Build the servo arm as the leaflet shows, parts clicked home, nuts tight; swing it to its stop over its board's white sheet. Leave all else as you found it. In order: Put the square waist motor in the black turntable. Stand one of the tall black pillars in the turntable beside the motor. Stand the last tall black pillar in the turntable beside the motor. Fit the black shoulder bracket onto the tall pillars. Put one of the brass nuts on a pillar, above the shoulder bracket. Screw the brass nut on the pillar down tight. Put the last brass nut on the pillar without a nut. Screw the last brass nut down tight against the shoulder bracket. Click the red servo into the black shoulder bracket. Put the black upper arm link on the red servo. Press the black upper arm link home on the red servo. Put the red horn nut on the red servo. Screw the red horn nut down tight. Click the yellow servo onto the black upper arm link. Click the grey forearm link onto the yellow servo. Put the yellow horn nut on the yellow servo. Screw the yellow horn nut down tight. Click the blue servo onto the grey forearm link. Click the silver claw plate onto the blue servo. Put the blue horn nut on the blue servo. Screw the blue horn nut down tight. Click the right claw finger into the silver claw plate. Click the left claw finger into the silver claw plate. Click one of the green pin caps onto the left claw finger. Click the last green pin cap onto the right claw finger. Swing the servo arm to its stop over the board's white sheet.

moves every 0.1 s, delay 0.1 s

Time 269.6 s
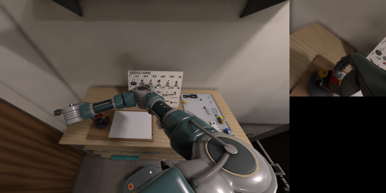C550 R420643331498600502507498600036t515522624i524572625m506572625r490543556l478542551e499591324 E471550

R500502498
R500505498
R500506499
R500506499
R500506499
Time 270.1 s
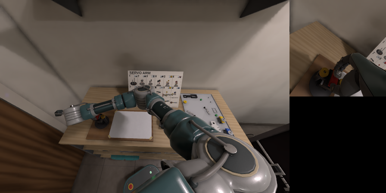C550 R420645331498600502506498600036t515522624i524572625m506572625r490543556l478542551e499592324 E471550

R500505498
R500504498
R500503499
R499504499
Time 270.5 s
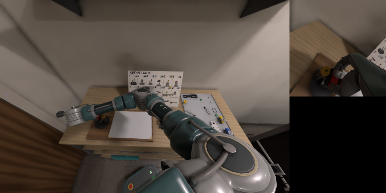C550 R420648331498600502507498600036t515522624i524572625m506572625r490543556l478542551e500593323 E471550

R500505499e499499500
R500507498
R500510499
R500512499
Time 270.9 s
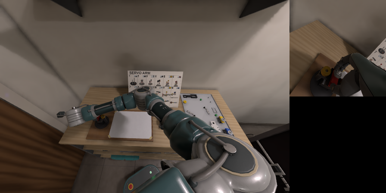C550 R419648332498600503506497600036t514522624i524572625m506572625r490543556l478542551e499593324 E471550

R500514498
hold
hold
R500506499
